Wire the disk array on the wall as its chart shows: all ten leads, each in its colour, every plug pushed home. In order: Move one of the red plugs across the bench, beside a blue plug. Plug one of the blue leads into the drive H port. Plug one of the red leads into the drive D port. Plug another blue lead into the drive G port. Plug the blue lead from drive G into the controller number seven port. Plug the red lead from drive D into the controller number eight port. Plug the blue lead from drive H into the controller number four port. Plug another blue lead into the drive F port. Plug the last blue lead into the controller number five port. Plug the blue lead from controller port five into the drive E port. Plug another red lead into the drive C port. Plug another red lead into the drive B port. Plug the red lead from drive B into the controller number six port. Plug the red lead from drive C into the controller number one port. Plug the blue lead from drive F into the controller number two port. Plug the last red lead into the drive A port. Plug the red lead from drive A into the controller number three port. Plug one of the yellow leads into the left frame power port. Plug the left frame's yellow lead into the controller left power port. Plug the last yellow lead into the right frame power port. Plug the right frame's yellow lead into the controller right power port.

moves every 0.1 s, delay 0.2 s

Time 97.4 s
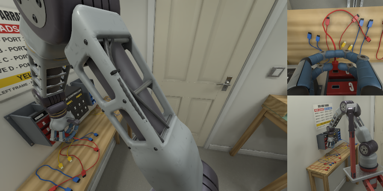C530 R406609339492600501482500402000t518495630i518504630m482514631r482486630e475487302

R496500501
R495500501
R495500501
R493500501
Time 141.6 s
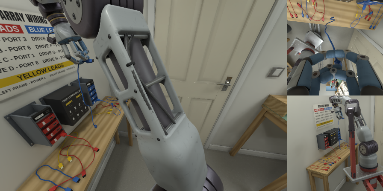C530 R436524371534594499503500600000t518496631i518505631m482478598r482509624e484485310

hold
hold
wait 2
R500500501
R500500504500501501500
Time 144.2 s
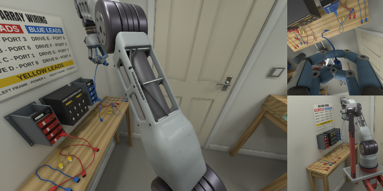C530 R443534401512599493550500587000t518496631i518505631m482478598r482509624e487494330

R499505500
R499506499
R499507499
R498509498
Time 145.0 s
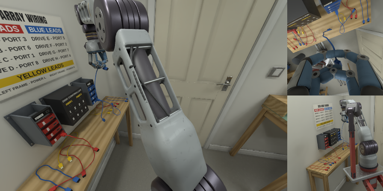C530 R441541400512599493549500587000t518496631i518505631m482478598r482509624e488492327

R490529487500498500500
R490531485500498500500
R490533485500497501500
R491535484500496501500
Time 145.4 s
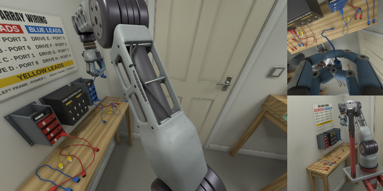C530 R437553394512599494547500588000t518496631i518505631m482478598r482509624e487490323

R491538483501496501500
R492539483501496502500
R493538483501496502500
R495533486500496502500
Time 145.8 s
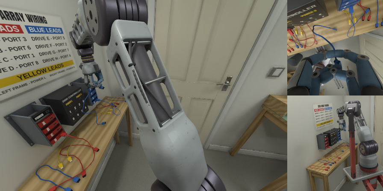C530 R433569388511599495542500591000t518496631i518505631m482478598r482509624e487488320

R495527488500496501500
R497519492
R498512495
R500505498
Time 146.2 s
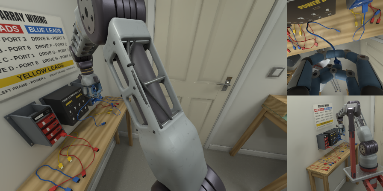C530 R431580383510599496537500593000t518496631i518505631m482478598r482509624e485488318

hold
hold
hold
hold
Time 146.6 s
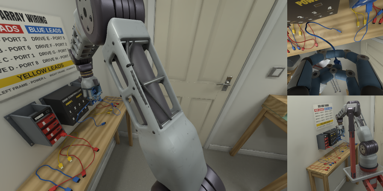C530 R431582382510599496537500593000t518496631i518505631m482478598r482509624e485488318

R500504499500498501500
R501511497501496501500
R502521493501494502500
R503530490501492502500
R504538488501489503500
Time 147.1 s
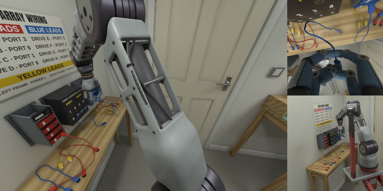C530 R432586381509600497533500594000t518496631i518505631m482478598r482509624e485488318

R504543487501487503500
R503545487501486503500
R501546488500486503500
R499546490500485502500
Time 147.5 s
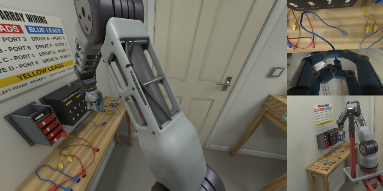C530 R433603376505600500516500599000t518496631i518505631m482478598r482509624e484489318

R497547492500484501500
R495546493500484501500
R495544494500486500500
R495539496501488500500
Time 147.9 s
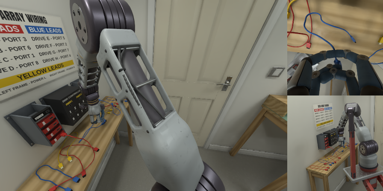C530 R432623372503600500494500600000t518496631i518505631m482478598r482509624e478495323

R494535497501489500500
R495528498500491501500
R495523499500494501500
R497516499500497500500
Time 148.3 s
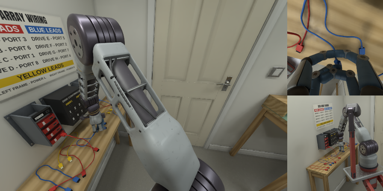C530 R429637371503600501478500598000t518496631i518505631m482478598r482509624e471502327

R497512499
R499508500
R499504501
hold
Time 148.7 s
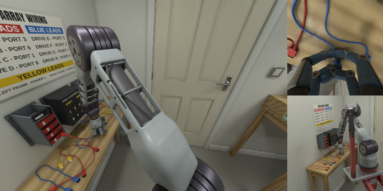C530 R428643371503600501475500597000t518496631i518505631m482478598r482509624e468506329

R500501500
hold
hold
hold
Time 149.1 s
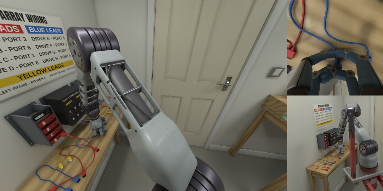C530 R428643371503600501475500597000t518496631i518505631m482478598r482509624e468506329

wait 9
Ri500462459m500506524
Rt501519482i500470472m500513526r500510487
Rt501501494i500492491m500525529r500490501
Rt500487500i500511499m500533530r500475507
Rt499486501i500514500m500531526r500476505
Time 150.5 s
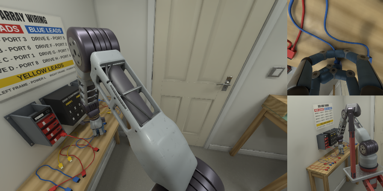C530 R428643371503600501475500597000t519496631i518505631m482478598r482508624e468506329

Rt499487502i500516502m500527516
Rt500495500i500508501
Rt500500499i500502500
Ri500499500
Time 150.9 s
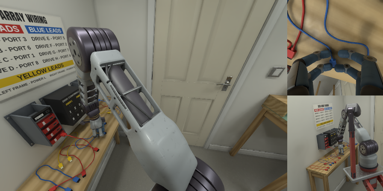C530 R428643371503600501475500597022t518480631i518518630m482512628r482483630e468506329

Rt500502500
R500499500
R500496501
R501492504500499501500
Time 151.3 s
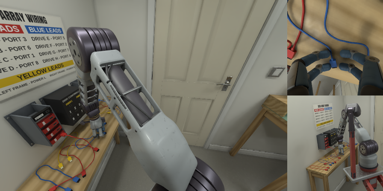C530 R428643371503600501475500597021t518482630i518518630m482517630r482482630e468506329

R504488511500496502500
R506486518499494503500
R508488523499493503500
R509491525498492503500
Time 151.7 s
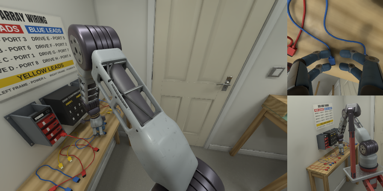C530 R430639375501600501471499596020t518482630i518518630m482517630r482482630e471504330

R508493521499494503500
R505496515499496502500
R502498506500498501500
R501500502
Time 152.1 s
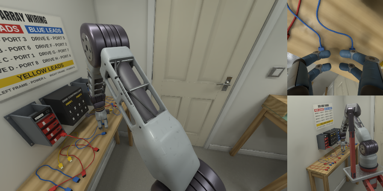C530 R432636383497600499463500593020t518482630i518518630m482517630r482482630e476504334

hold
hold
hold
R501500503499500502500
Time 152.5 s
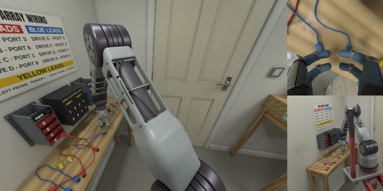C530 R433636384496600499462500593020t518482630i518518630m482517630r482482630e476504334

R502501508498500504500
R505502516496500509500
R508503522494499512500
R510503527494499515500
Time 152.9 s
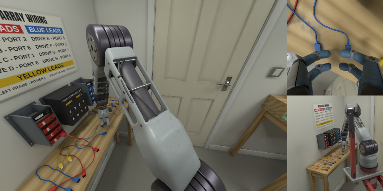C530 R434636387490599496462500592020t518482630i518518630m482517630r482482630e478505337

R509503527494500515500
R507502521495500512500
R504501513497500508500
R502501506
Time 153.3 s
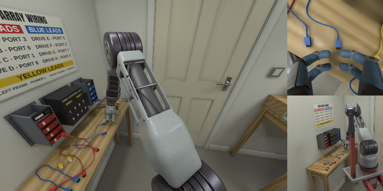C530 R437637397471595488461500592020t518482630i518518630m482517630r482482630e486509346

hold
R500500500
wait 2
R494501497
R487503494
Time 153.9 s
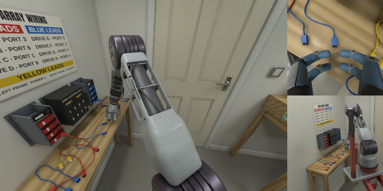C530 R437637398468594487461500592020t518482630i518518630m482517630r482482630e487510348

R476505489
R470507487
R471510487499499500500
R479511490
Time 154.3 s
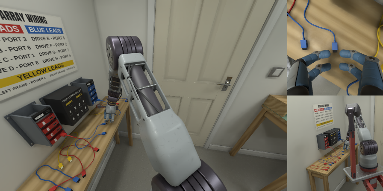C530 R428639394469594487461500592020t518482630i518518630m482517630r482482630e482512346

R487509494
R494505497
R498503500
hold
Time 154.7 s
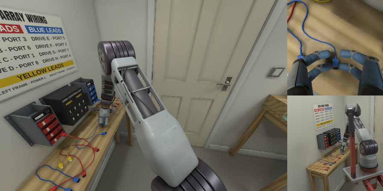C530 R422642392469594486461501592020t518482630i518518630m482517630r482482630e477515346

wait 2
Rt500501500i500498500m500499500r500501500
Rt500505500i500495500m500495500r500505500
hold
Rt500504500i500495500r500505500
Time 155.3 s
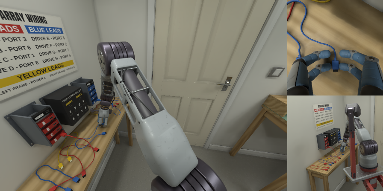C530 R422643392469594486461501592014t518485630i518515630m482515630r482485630e477515346

Rt500501499i500496498m500496498r500504498
Rr500504497
Rt500502499i500496498m500494497r500506497
Rt500502499
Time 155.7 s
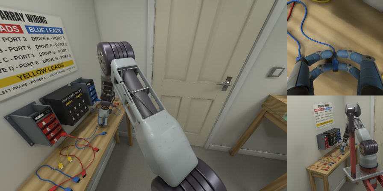C530 R422643392469594486461501592008t518488630i518511629m482514630r482486630e477515346

Rt500502499i500497499m500493497r500507497
Rt500502499i500497499m500492497
Ri500497498m500491496r500508496
R503500500501497500500t500498502i500504502m500498500r500502500
R506499500501492499500i500505503
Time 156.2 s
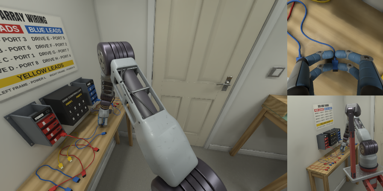C530 R422643392469594486461501592000t518491628i518507627m482513630r482486630e477515346

R509498501502485496500m500498500r500503500
R512499501504480493500
R512501501507480491500m500497500r500504500
R510504500509483490500m500497499
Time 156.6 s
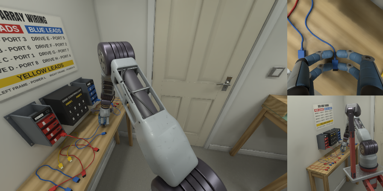C530 R426642392476596484444500583007t518488630i518511630m482514631r482486631e477515346

R505505500508489491500r500504499
R503505499505495494500m500496498
R502504500502498497500m500495498r500504498
R501504500
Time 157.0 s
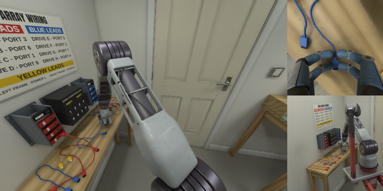C530 R429643392490599491431499572008t518488630i518512630m482514631r482487631e474514344

Rm500494498
R500503500500501500500
Rm500493498r500505498
hold
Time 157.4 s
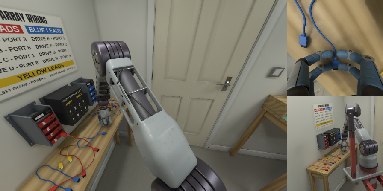C530 R429644392491599492430499571008t518488630i518512630m482514631r482487631e474514343

R501503499
Rm500493497
R500500500500500500500r500506497
Rm500492497
Rr500507497
hold
Rt500499500i500502500m500493496r500506497
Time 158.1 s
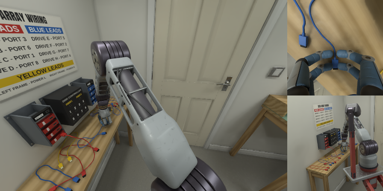C530 R429643392491599493430499571008t518488630i518512630m482513631r482486631e474514343

R500502499t500495500i500505500m500497496r500502497
R500503499t500494500i500506500m500499496r500500497
R500503499m500500497
R500502499500500499500m500500498r500499498
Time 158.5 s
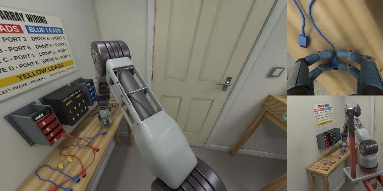C530 R429644392491599493430499572014t518485631i518514630m482514630r482486630e474514343

R500501499502500497500m500501499r500498500
R498500498505500494500m500501500
R497501498508501492500m500503502r500497502
R496503498509501491500
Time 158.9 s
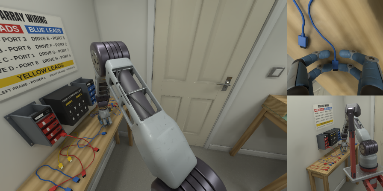C530 R429644392494600494430500572020t518482630i518518630m482515628r482485628e472514342

R497504499507500493500
R498503499504500496500m500501501r500499501
Rm500501501
hold
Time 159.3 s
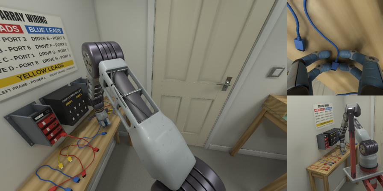C530 R428646391505600505431500572020t518482630i518518630m482517630r482482630e468515339

R500501500
Ri500500501
Rt500500501
hold
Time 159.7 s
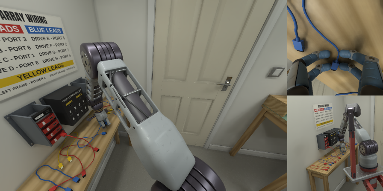C530 R428646391505600505431500572020t518482630i518518630m482518631r482482631e468515339

hold
Rt500503500i500498500m500497500r500503500
Rt500505500i500495500m500495500r500505500
Rm500495500r500505500
Rt500503500i500495500m500500499r500500499
Rt500503500i500495500m500501499r500499499
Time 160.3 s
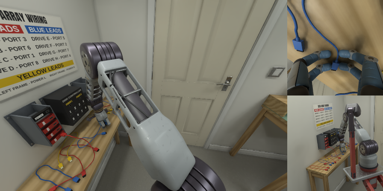C530 R428646391505600505431500572013t518486630i518515630m482515631r482484631e468515339

Rt500503500i500495500
Rt500503500i500495500
Rt500503500i500495500
Ri500496500
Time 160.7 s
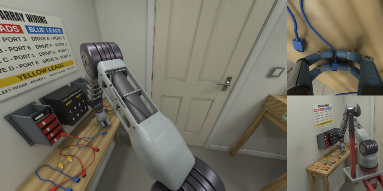C530 R428646391505600505431500572004t518489630i518510630m482516630r482483630e468515339

Rt500503500i500495500
hold
Rt500504500i500495500
Rt500502498i500494497m500495498r500505498
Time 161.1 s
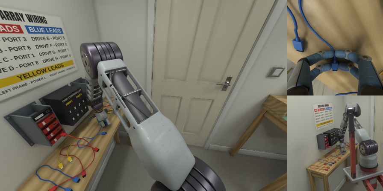C530 R428645391505600505431500572000t518491631i518507631m482516630r482483630e468515339

Rt500513490i500479484m500479487r500521487
Rt500522480i500468468m500468474r500532474
Rt500524478i500466464m500467471r500534470
Rt500524478i500466464m500466471r500535470
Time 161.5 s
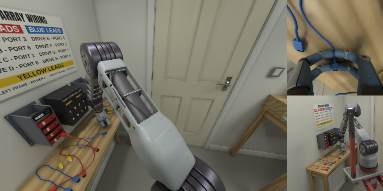C530 R428646391505600505431500572000t518492630i518506631m482513629r482485629e468515339

Rm500466470r500535469
R500499500t501525478i500466463r500536468
R500496500i500466464m500465469
R500491500
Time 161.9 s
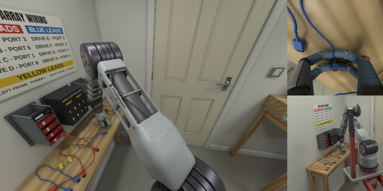C530 R428646391505600505431500572000t518492629i518505630m482513629r482485629e468515339

R500485500
R500483500r500536467
R499485500
R500490500
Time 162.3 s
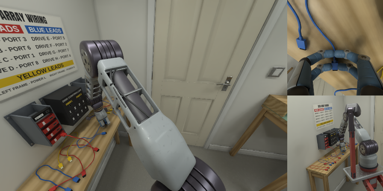C530 R428641391505600505431500572000t519493630i518505630m482513629r482485630e470512337

hold
hold
hold
hold
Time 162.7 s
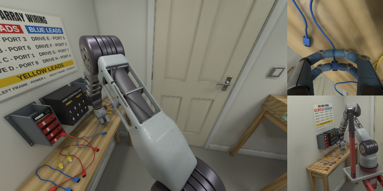C530 R428638391505600505431500572000t519493630i518505630m482513629r482485630e470510336

hold
hold
R500500501
hold
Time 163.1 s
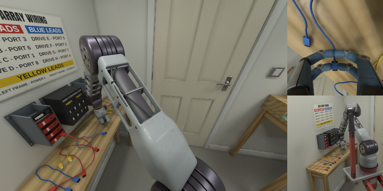C530 R428638391505600505431500572000t519493630i518505630m482513629r482485630e470510336

hold
hold
hold
hold
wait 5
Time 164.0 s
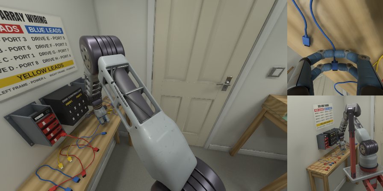C530 R428638392505600505431500572000t519493630i518505630m482513629r482485630e470510336

hold
hold
Rt499524478
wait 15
Rr500536466
hold
hold
hold
hold
hold
hold
hold
hold
hold
hold
hold
hold
hold
Ri500465463
hold
Rt499524477
hold
Ri500465462m500465468r500537466
Rt499525476i500464461
Rm500464467r500537465
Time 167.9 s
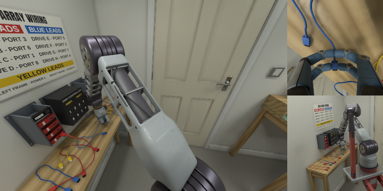C530 R428638392505600505431500572000t519494631i518505631m482513629r482485630e470510336

hold
hold
hold
hold
hold
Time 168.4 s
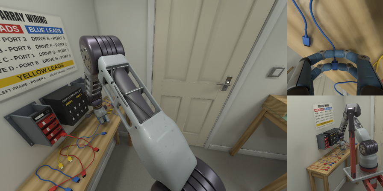C530 R428638392505600505431500572000t519493631i518505631m482513630r482485630e470510336

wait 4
R501494500500496500500
R502487500500492500500t500523479i500466466m500467471r500535470
R505475500500485500500t500520483i500469472m500470477r500532475
R507466500500479500500t500519484i500471475m500472479r500530478
R508456501500472500500t500518485i500473477m500474482r500528480
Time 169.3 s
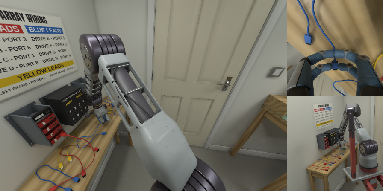C530 R429634392505600506425500567000t519493631i518505631m482513630r482485631e472507335

R509454503500467500500t499517486i500474478m500475483r500527481
R509455507499462499500m500476483r500526482
R509459510499460499500t500516487i500475479m500477484r500525483
R508463512500458500500i500475480
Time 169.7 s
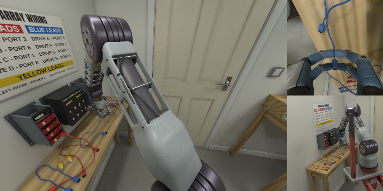C530 R432617392502600507405499530000t519493632i518505632m482513630r482485631e480497329

R508465514500457500500i500476481m500477485r500524484
R507470517500456499500
R506475520500456499500m500478485
R504483523500456500500t499515488
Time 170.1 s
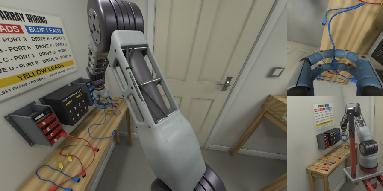C530 R436600399498600507407500463000t519493632i518505632m482513630r482485631e486492327

R502490526500456500500
R497498529500457500500
R491502529501460500500
R482507526501467500500
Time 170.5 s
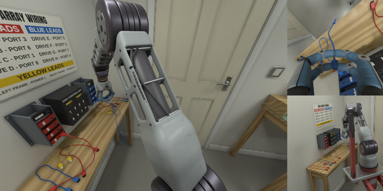C530 R437595407494600504440500420000t519493632i518505632m482513630r482485631e487496333

R476508520501475500500
R473510514501485501500
R476507509501492501500
R483504505
